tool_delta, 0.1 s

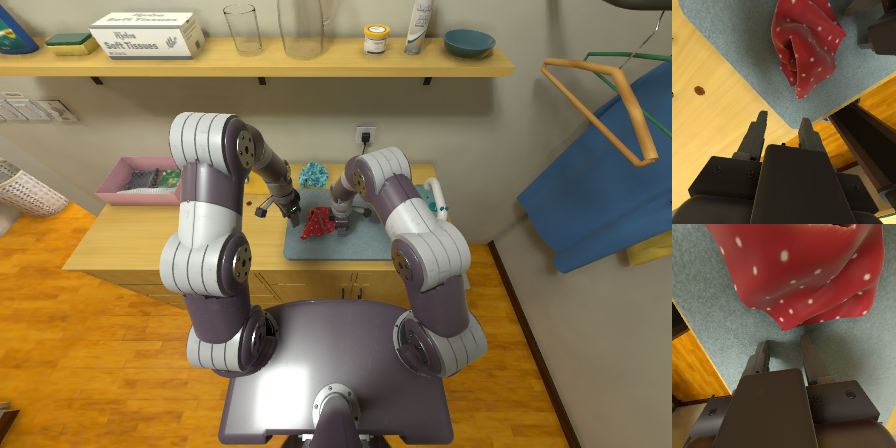R 20 745 456, 0 100 3, -1 -3 100, 46. L -158 648 437, 0 100 0, 65 0 -76, 46. Base. Head 0 57. Camera 1679, 0 84 54, 100 0 0

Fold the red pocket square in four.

R512496503499500500500 L500500500 B500500500
